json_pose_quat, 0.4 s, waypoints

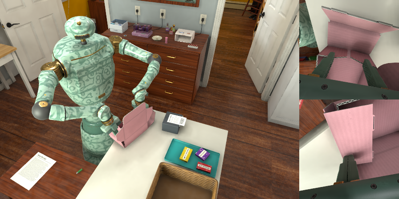R 499 -148 94, 34 17 -93, -2 99 17, 0. L 466 75 77, 0 -1 -100, 100 3 0, 65. Base. Camera 1188 -603 1088, -52 55 -66, 73 68 -1
{"right": {"position": [0.499, -0.148, 0.094], "rotation": [0.172, 0.005, 0.981, 0.085], "gripper": 0.000}, "left": {"position": [0.466, 0.075, 0.077], "rotation": [0.001, 0.695, 0.719, -0.004], "gripper": 0.065}, "base": [0.000, 0.000, 0.000]}

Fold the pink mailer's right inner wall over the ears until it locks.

{"right": {"position": [0.498, -0.146, 0.078], "rotation": [0.167, 0.024, 0.967, 0.188], "gripper": 0.060}, "left": {"position": [0.464, 0.075, 0.069], "rotation": [-0.001, 0.695, 0.719, -0.002], "gripper": 0.066}}
